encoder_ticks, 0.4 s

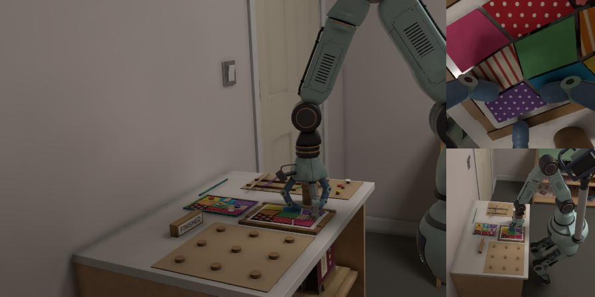R joints -8 13 135 -4 22 75, 306 49 811, 0 0 -100, 44 -90 0, 46, tips 0 -32 133, 26 15 133, -26 15 133. Torso joints 194. Base. Camera 50 1199 1253, 38 -90 -22, -93 -37 -7
1955,2192,3582,2007,2299,2907,46,0,-32,133,26,15,133,-26,15,133,194,0,0,2048

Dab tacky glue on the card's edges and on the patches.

1955,2180,3582,2009,2310,2905,48,0,-33,134,28,17,134,-29,16,134,194,0,0,2048
